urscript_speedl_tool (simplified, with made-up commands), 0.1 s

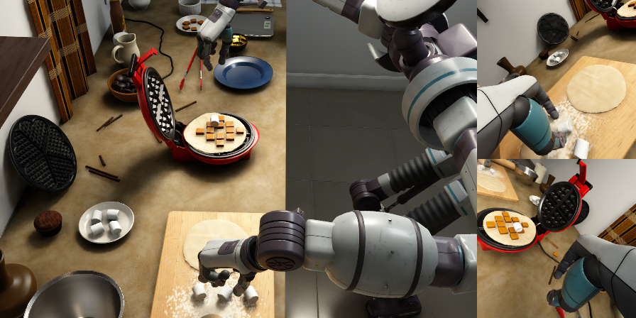R -72 860 1379, 0 100 0, -77 0 -63, 13, tips 21 34 154, 23 81 155, 8 54 93. L -28 929 631, 0 100 0, 93 0 -38, 16, tips 21 -33 153, 23 -83 155, 9 -55 93. Camera 999, 0 67 74, 100 0 0

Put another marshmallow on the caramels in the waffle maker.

right: speedl(in_tool([0.000, 0.000, 0.000, 0.00, 0.00, 0.00]), a=5)
right: rq_move(227)
right: set_thumb([0.000, 0.000, 0.000])
right: set_index([0.000, 0.000, 0.000])
right: set_middle([0.000, 0.000, 0.000])
left: speedl(in_tool([0.012, -0.029, 0.038, 0.00, -0.01, 0.70]), a=5)
left: rq_move(220)
left: set_thumb([0.000, 0.000, 0.000])
left: set_index([0.000, 0.000, 0.000])
left: set_middle([0.000, 0.000, 0.000])
